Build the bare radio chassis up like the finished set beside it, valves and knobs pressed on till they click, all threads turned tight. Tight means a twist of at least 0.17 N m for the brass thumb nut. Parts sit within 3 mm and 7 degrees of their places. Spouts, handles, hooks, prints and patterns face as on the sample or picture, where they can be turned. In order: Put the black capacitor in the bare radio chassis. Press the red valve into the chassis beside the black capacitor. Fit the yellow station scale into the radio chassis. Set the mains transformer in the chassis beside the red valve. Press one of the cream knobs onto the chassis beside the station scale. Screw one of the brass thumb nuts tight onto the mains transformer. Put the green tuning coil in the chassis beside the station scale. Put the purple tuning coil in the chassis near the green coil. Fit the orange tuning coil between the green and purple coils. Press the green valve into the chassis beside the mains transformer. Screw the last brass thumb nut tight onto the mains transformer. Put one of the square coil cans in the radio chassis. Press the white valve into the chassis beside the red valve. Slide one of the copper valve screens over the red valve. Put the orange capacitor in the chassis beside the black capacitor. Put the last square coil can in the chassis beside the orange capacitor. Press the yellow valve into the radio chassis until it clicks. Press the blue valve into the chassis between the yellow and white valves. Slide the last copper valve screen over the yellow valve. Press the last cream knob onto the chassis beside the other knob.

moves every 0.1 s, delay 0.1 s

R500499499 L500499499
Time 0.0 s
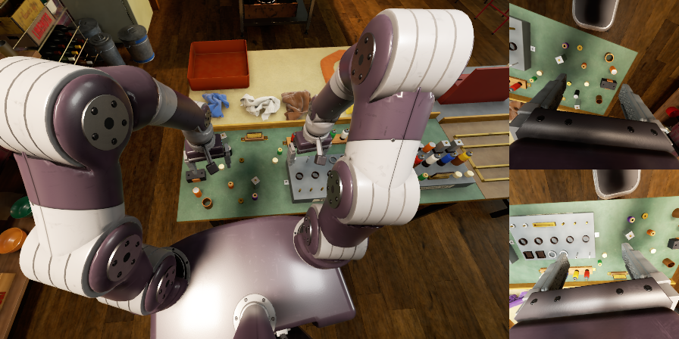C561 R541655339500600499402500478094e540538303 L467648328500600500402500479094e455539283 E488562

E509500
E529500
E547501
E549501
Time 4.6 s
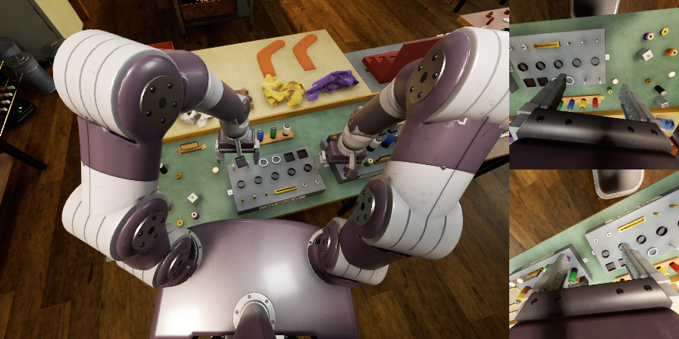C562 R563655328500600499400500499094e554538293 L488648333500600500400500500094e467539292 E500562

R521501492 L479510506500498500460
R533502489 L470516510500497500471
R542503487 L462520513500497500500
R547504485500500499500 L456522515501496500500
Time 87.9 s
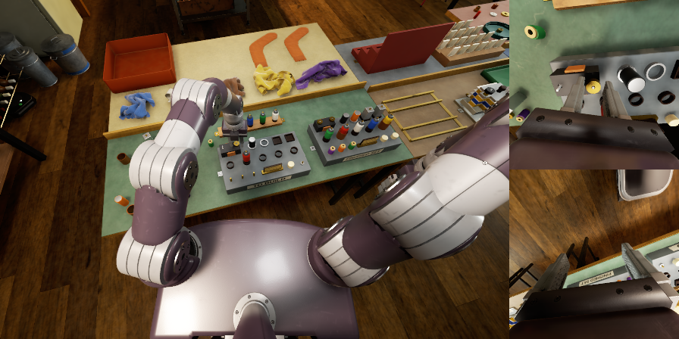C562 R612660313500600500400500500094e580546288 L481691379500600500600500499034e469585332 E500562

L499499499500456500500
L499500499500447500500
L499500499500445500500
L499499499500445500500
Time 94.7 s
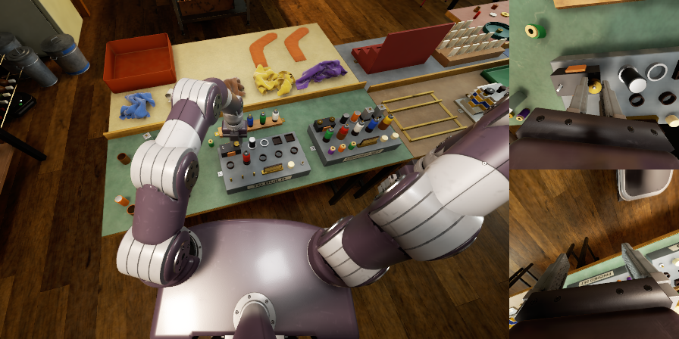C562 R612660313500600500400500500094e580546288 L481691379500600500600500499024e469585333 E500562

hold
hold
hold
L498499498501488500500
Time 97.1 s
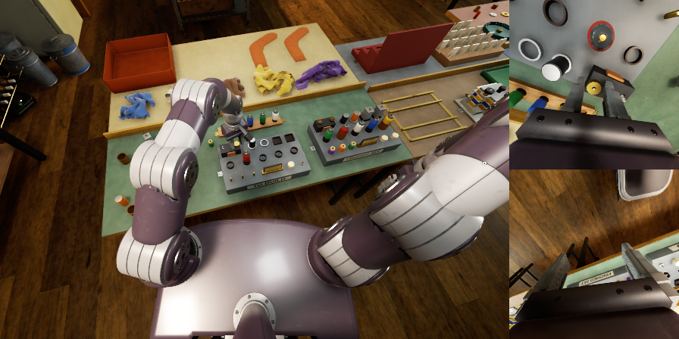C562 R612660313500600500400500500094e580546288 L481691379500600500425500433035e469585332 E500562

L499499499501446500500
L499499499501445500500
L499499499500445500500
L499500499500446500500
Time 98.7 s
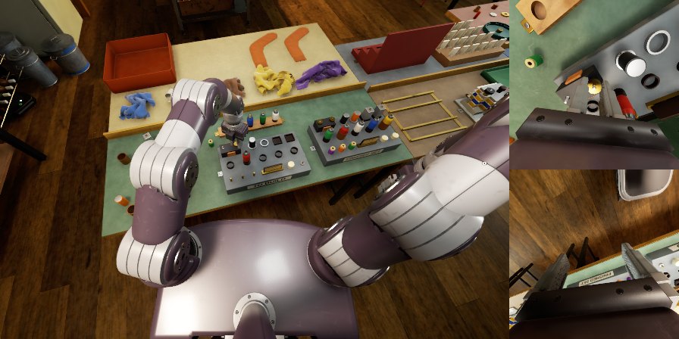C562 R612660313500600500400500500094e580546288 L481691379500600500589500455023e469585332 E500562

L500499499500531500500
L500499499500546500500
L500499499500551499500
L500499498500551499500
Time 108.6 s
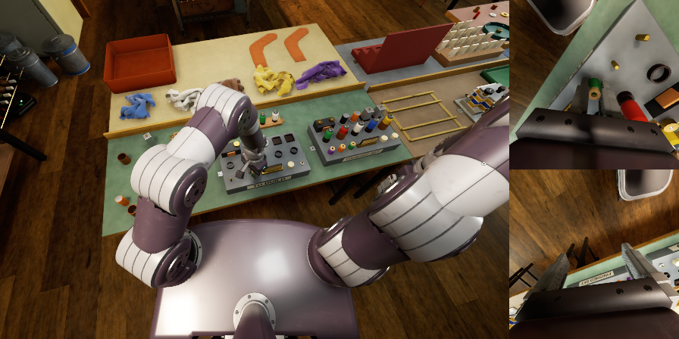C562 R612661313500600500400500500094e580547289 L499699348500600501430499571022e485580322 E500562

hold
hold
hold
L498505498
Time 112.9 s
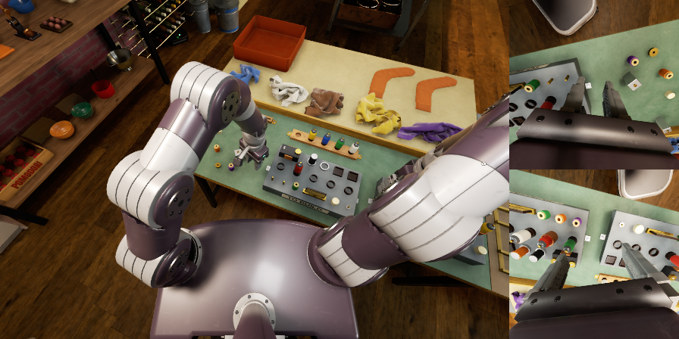C562 R612661313500600500400500500094e579546289 L499677347500600501429499571035e479563313 E500562

B500493529
B500496518
hold
hold
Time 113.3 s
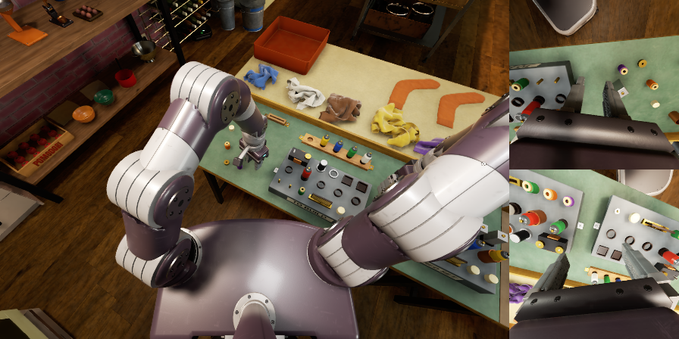C562 R612661313500600500400500500094e579546288 L499677347500600501429499571035e480563313 E500562

hold
hold
L499500500500500500509
L495505503500498500500
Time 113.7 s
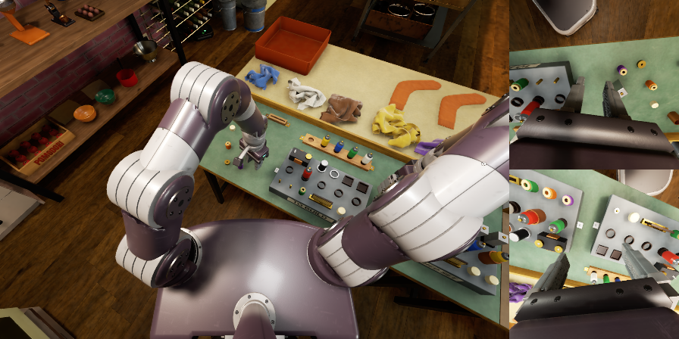C562 R612661313500600500400500500094e580547288 L499677347500600501429499571037e480563314 E500562

L490512508500496500500
L486519513500493500500
L482524517500491500500
L479528520501490499500
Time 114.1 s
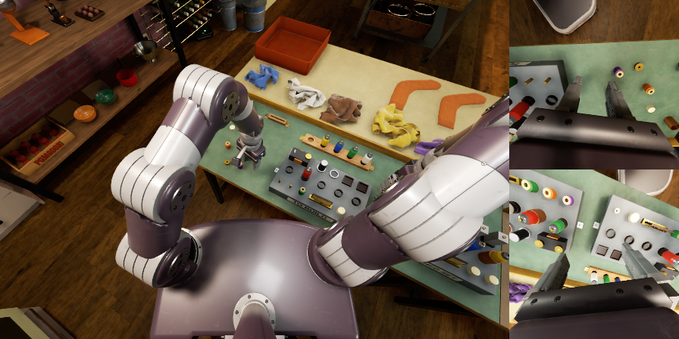C562 R612661313500600500400500500094e580546288 L495684352499600500424500565044e478570320 E500562

L478529521501490499500
L480526519500491500500
L484522515501492500500
L488516511501494500500
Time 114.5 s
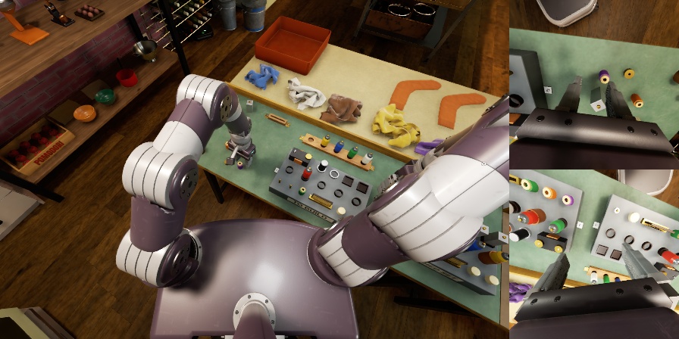C562 R612661313500600500400500500094e580546288 L487696361500600499416500554044e474581328 E500562

L491510507501496500500
L495504503
hold
hold
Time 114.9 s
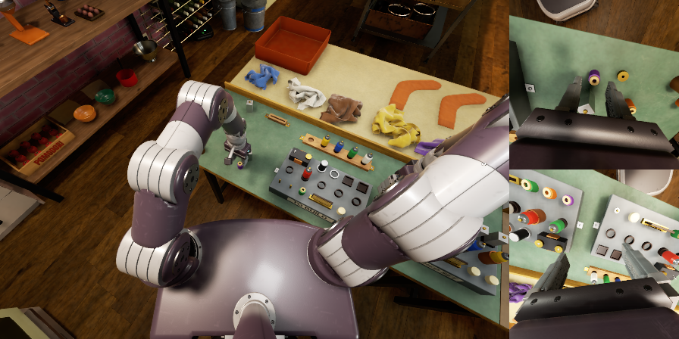C562 R612661313500600500400500500094e580546288 L484700364500600500413500549044e472584329 E500562

L500507500
L500515501
L500520501
L499522500
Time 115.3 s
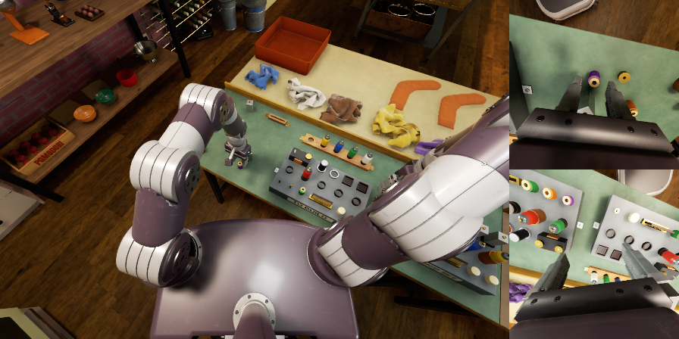C562 R612661313500600500400500500094e580546288 L484705364500600500413500549044e473589331 E500562

L499519498
L499512498
L499505499
L499501499
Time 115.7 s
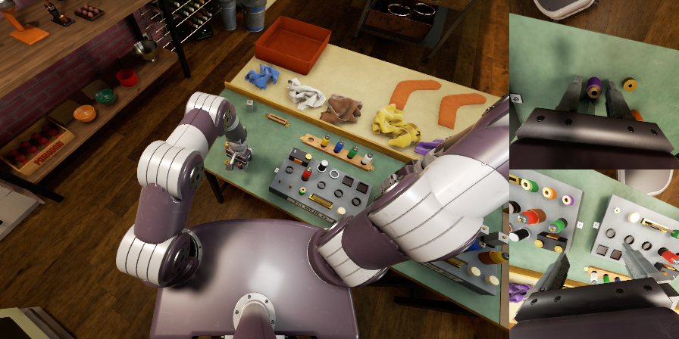C562 R612661313500600500400500500094e580546288 L484712364500600500413500549044e473595332 E500562

hold
L500499499500499500460
L500499499500499500460
L499499499500500500468
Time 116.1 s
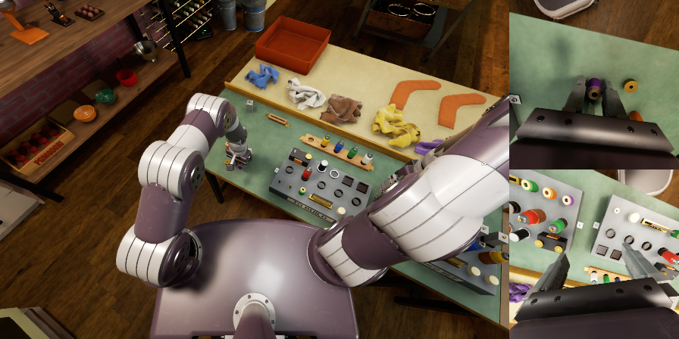C562 R612661313500600500400500500094e580546288 L484712364500600500413500549022e473595332 E500562

hold
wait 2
L501490499
L504481497
L512478492
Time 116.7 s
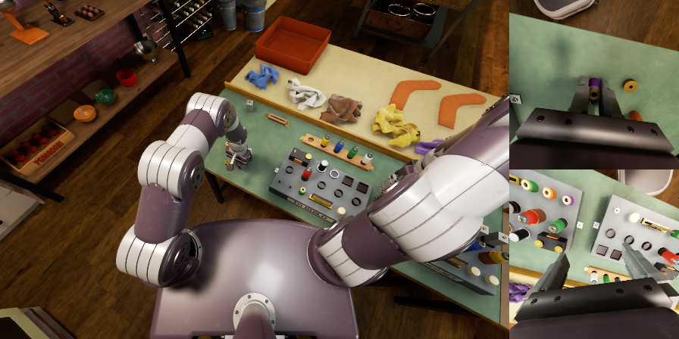C562 R612661313500600500400500500094e580546288 L485709364500600500413500549022e474591331 E500562

L520479487
L529481482
L536482478
L539482476
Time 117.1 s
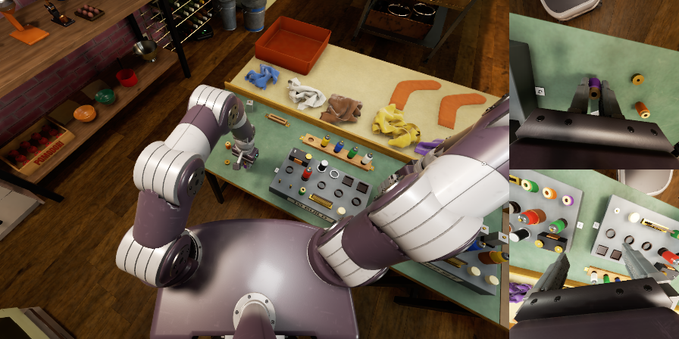C562 R612661313500600500400500500094e580547288 L495701358500600501413499549022e482583325 E500562

L540481475
L540481475
L540482476
L536484478
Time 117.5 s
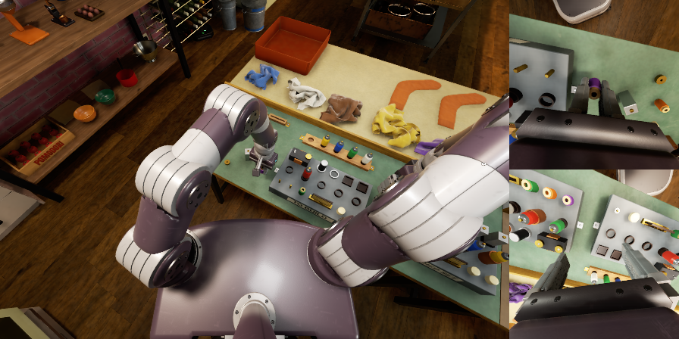C562 R612661313500600500400500500094e580546288 L512693347499600501413499549022e492577316 E500562

L530486481
L522490486
L514493490
L506496495
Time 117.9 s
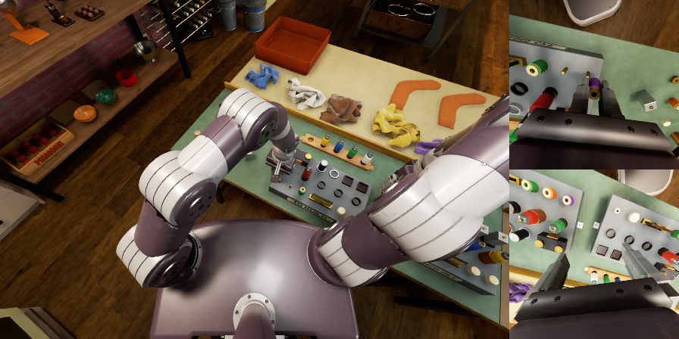C562 R612661313500600500400500500094e579546288 L524688340500600500413500549022e497574311 E500562

L501498498500500500500
hold
hold
L499507499
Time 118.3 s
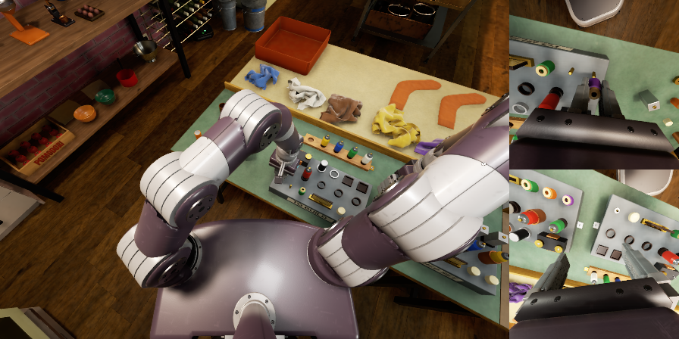C562 R612661313500600500400500500094e579546288 L525687340500600500413500549022e497574311 E500562

L499514498
L499514499
L499511499
L499511499
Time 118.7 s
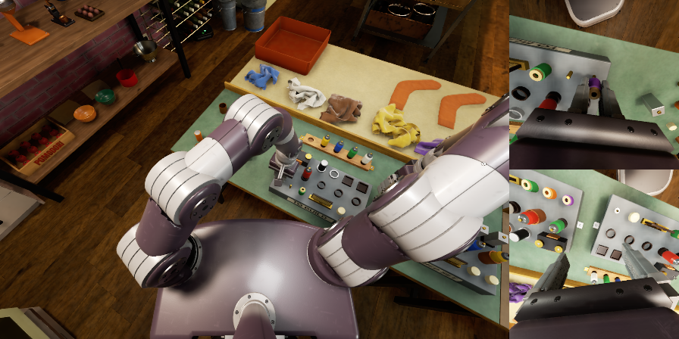C562 R612661313500600500400500500094e579546288 L525693339500600500413500549022e499579312 E500562

L499512498
L499514498
L499515499
L499514499
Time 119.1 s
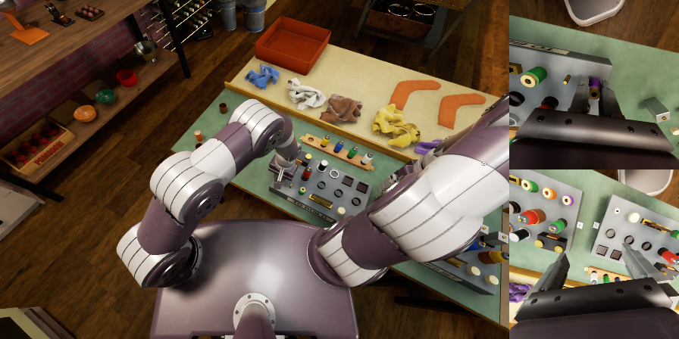C562 R612661313500600500400500500094e580547288 L526699340499600500413499549022e500583313 E500562

L499512498
L499512498
hold
hold
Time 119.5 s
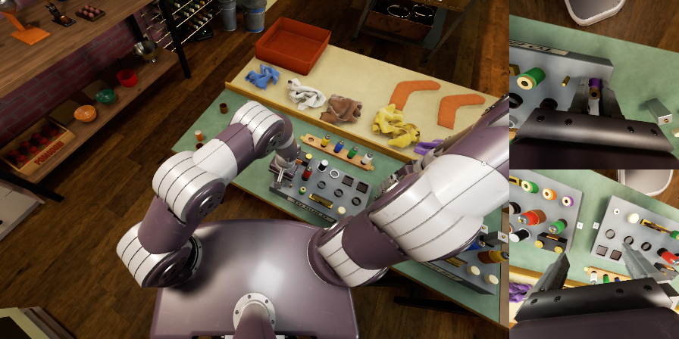C562 R612661313500600500400500500094e581547289 L526699340500600501413500549022e501584314 E500562

L498512498500500500500
hold
hold
L499506498
L499501498500500500513
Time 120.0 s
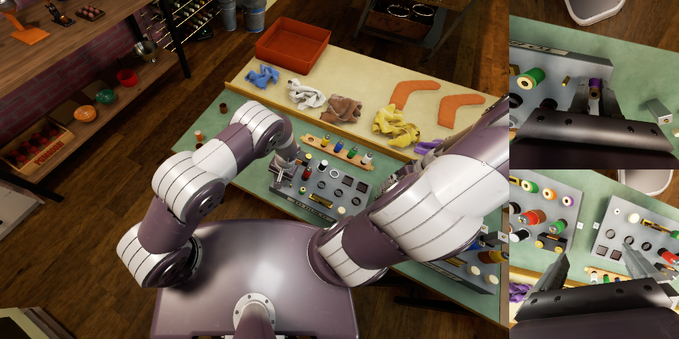C562 R612661313500600500400500500094e580547289 L526699340500600501413500549022e500583314 E500562

L499500498
hold
hold
L498498499
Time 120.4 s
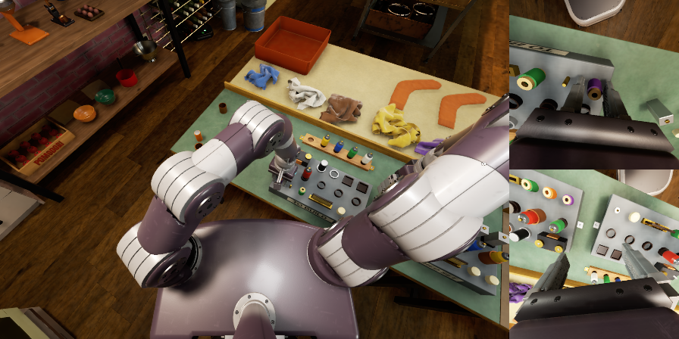C562 R612661313500600500400500500094e579546288 L525699339500600500413500549035e500583313 E500562

hold
hold
hold
L499490499
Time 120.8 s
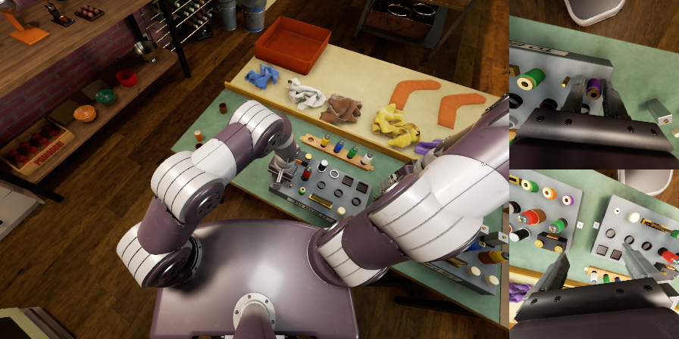C562 R612661313500600500400500500094e579546288 L525699339500600500413500549035e500583313 E500562

L499479500
L496475503
L491477506500500500509
L484486513
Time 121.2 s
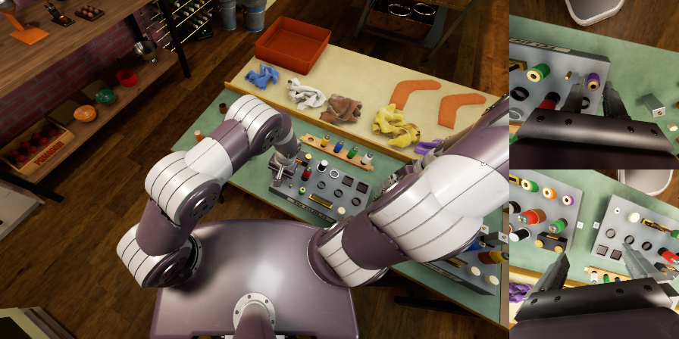C562 R612661313500600500400500500094e579546288 L524691341500600501413500549035e496575312 E500562

L477495520
L470501526
L464505530
L461507533
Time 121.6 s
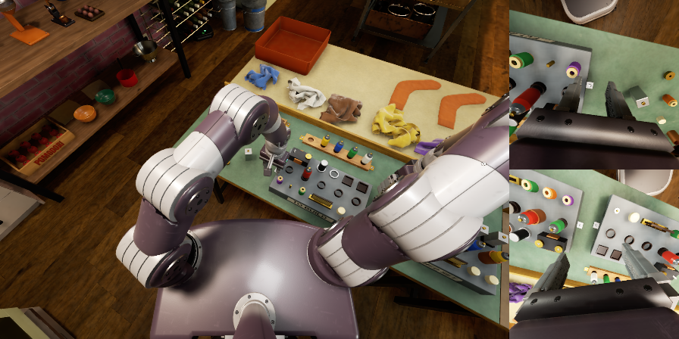C562 R612661313500600500400500500094e579546288 L513689350500600500413500549044e488576319 E500562

L461507533
L461507533
L461507533
L461508533
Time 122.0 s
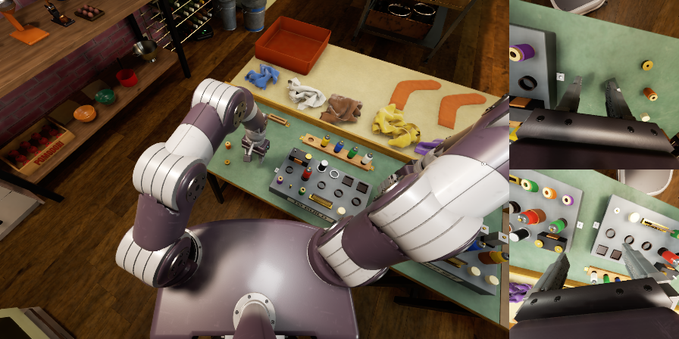C562 R612661313500600500400500500094e580546288 L497692365501600500413501549044e478582327 E500562

L461509533
L461509533500500501500
L462509532
L466510529
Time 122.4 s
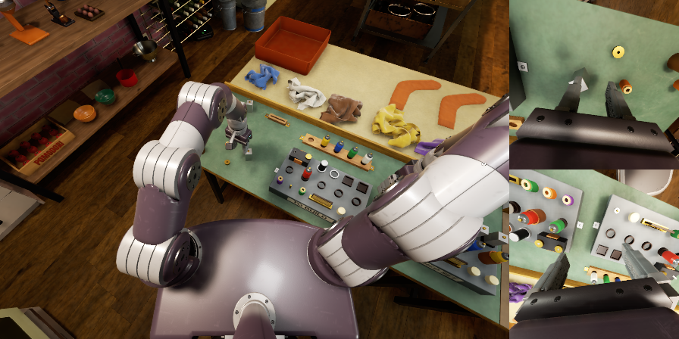C562 R612661313500600500400500500094e580546288 L481696380500600499413501549044e467591335 E500562

L471509525
L479507518
L486504511
L493502505
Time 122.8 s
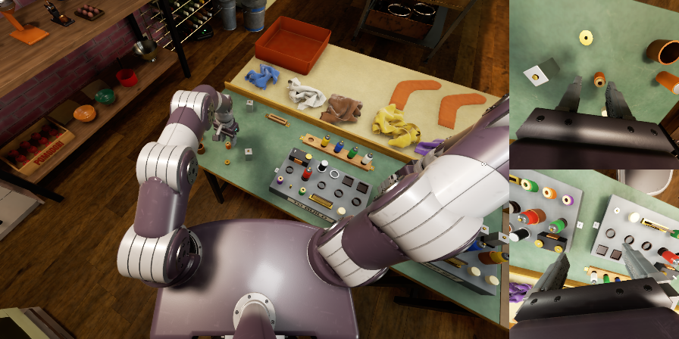C562 R612661313500600500400500500094e580546287 L470700390500600499413500549044e462599338 E500562

hold
hold
hold
L500507500501500500500
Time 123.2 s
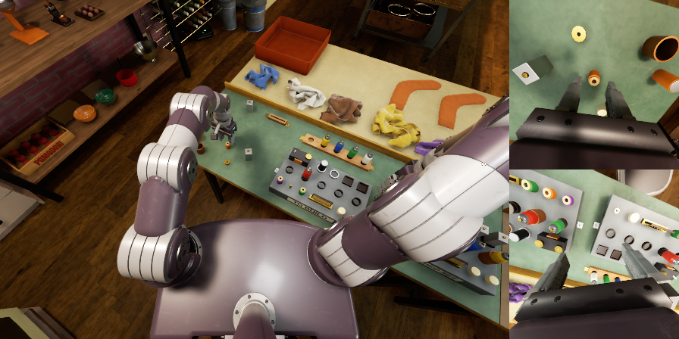C562 R612661313500600500400500500094e580546288 L469700391500600500413500549044e461599338 E500562

L500515501
L499520501
L499521500
L499518499
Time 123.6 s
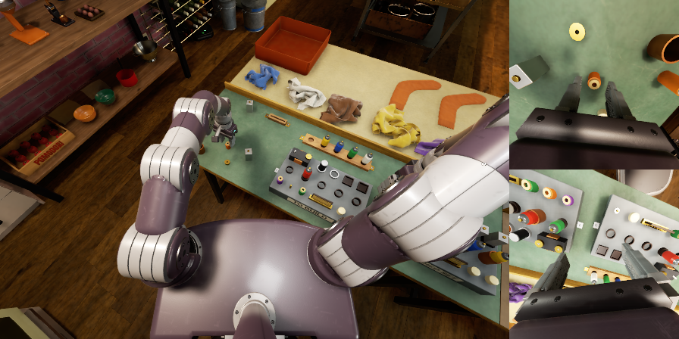C562 R612661313500600500400500500094e580546288 L469707392500600500413500549044e461607339 E500562

L500512499
L500506499
L499501499
hold
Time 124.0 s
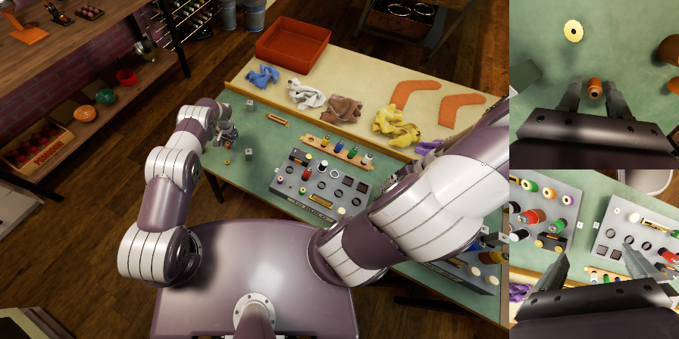C562 R612661313500600500400500500094e580546288 L469712392500600500413500549044e462610339 E500562

L499499499501500500460
L499499499500500500460
L499499499500500500460
L499499499500500500490
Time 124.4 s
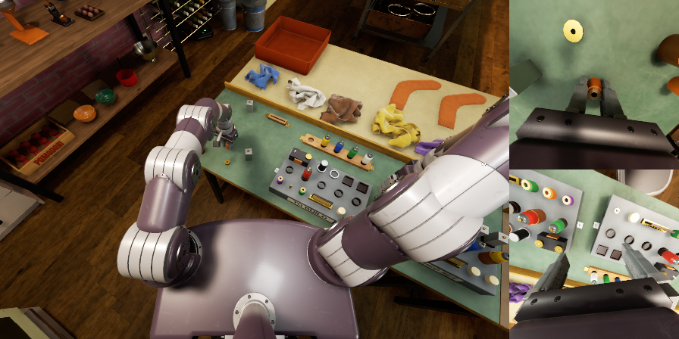C562 R612661313500600500400500500094e580546288 L469712392500600501413499549022e462610339 E500562

L500499499500500500490
L500499499500500500490
L499499499
hold
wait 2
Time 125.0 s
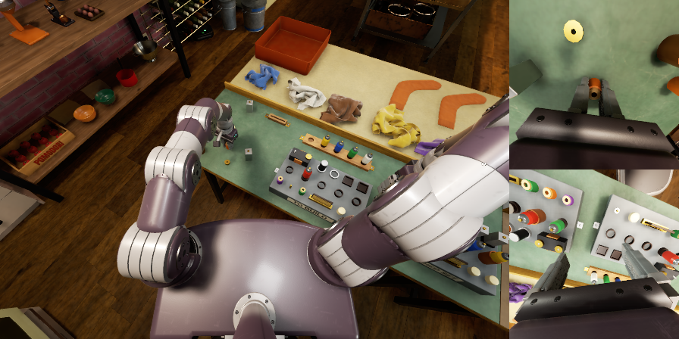C562 R612661313500600500400500500094e580546288 L469712392499600501413499549022e462610339 E500562

hold
L501489498500499500500
L504478495500498500500
L512472488500495500500
L520471481500491500500
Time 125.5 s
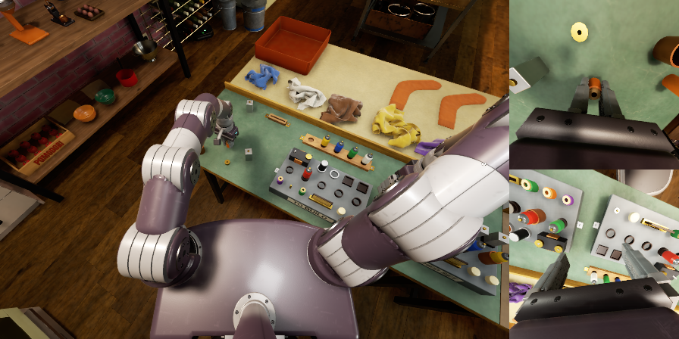C562 R612661312500600500400500500094e580546287 L472705389499600501411499545022e464601338 E500562

L527471476500488500500
L532472472499485499500
L534478469499484499500
L536485467499484500500
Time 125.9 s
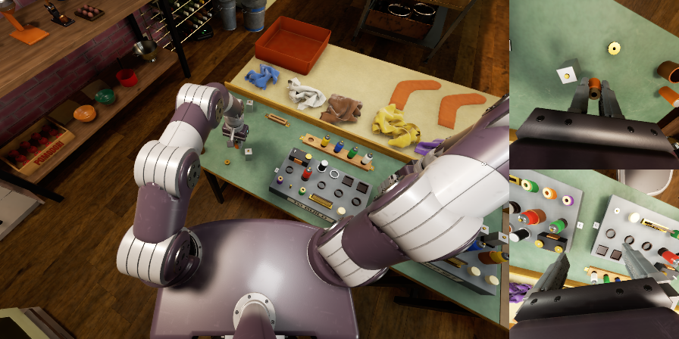C562 R612661313500600500400500500094e580547288 L485694378499600502403499526022e472586332 E500562

L538489465499483500500
L540491464499482499500
L541491464500481499500
L541492463499481499500
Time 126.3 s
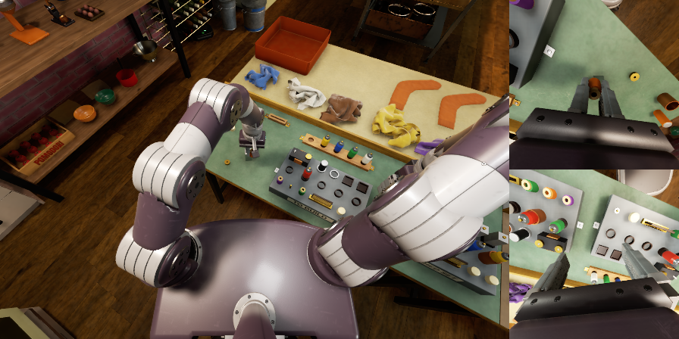C562 R612661313500600500400500500094e580546288 L502689363499600501400499499022e483579324 E500562

L541492463499481499500
L541492463499482499500
L542493462500482500500
L541495463500481500500
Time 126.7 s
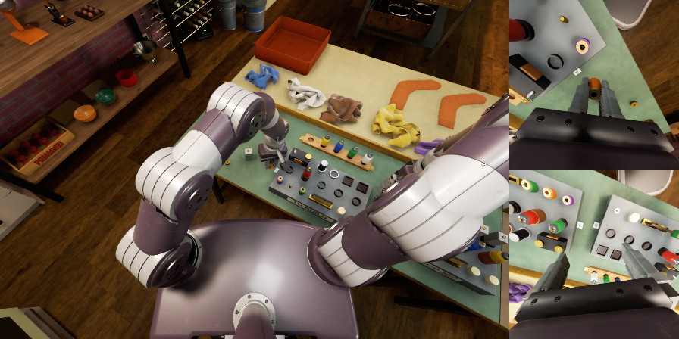C562 R612661313500600500400500500094e580546288 L520686347498600501404499472022e494575314 E500562

L537498467499483499500
L532501471499486499500
L523503478500489499500
L515504485500493499500
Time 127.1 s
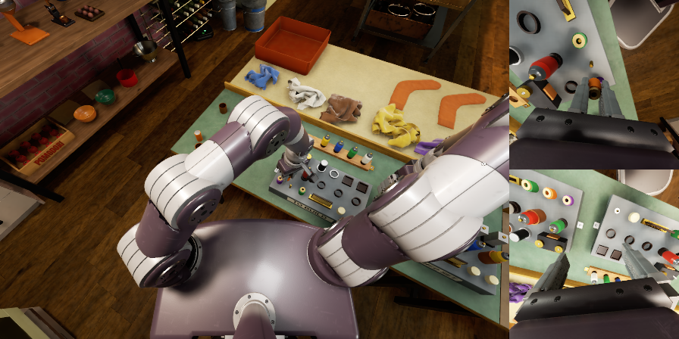C562 R612661313500600500400500500094e579546288 L534687335498600501412499452022e502576307 E500562

L507502492500496499500
L502500497
hold
hold
L500506499
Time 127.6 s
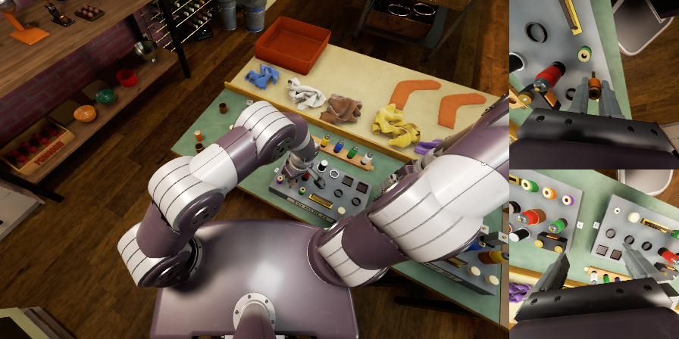C562 R612661313500600500400500500094e579546288 L536688333499600500414499449022e503576306 E500562

L500513499
L500514499500500499500
L499511499
L498511499
